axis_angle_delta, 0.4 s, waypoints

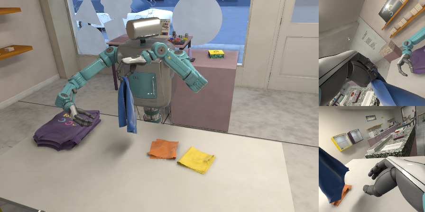R 609 -97 984, -27 87 -42, 95 30 0, 30, tips 15 25 124, 21 69 125, 4 70 125. L 559 93 1216, 35 -35 -87, -51 70 -49, 0, tips 17 -46 121, 24 -58 125, 4 -53 123. Base. Camera 1458 607 1618, -82 -31 -48, -33 94 -4

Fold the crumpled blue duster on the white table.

right position: 0.1 0.6 0.2; rotation: 0.02 0.01 1.00 3.7; gripper: 3.0; thumb: 0.0 0.0 0.0; index: 0.0 0.0 0.0; middle: 0.0 0.0 0.0
left position: -1.6 -0.3 -0.6; rotation: -0.02 0.17 -0.99 12.2; thumb: 0.2 -2.4 -1.3; index: -0.4 2.2 -1.0; middle: 0.1 0.5 -0.3
base: 0.0 0.0 0.0
